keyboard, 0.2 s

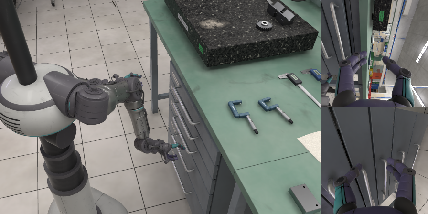R 74 1033 834, 79 58 23, -55 82 -16, 42, tips 0 -27 96, 8 26 97, -8 26 97. L -82 788 991, 96 -1 27, -1 -100 -1, 26, tips 0 19 96, 8 -18 97, -8 -18 97. Camera 1669, 0 68 73, 100 0 0

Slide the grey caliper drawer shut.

esc
